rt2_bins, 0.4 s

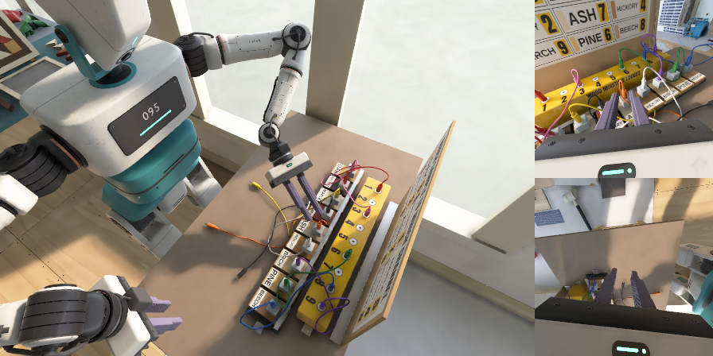R 401 -297 171, 7 25 -96, -97 26 0, 33. L 531 113 88, 79 -38 -48, -43 -90 0, 27. Base. Camera 655 -271 788, -35 49 -80, 84 53 -4

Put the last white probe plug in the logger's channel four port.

0 128 128 128 128 128 128 189 106 143 165 147 165 128 202 128 128 128
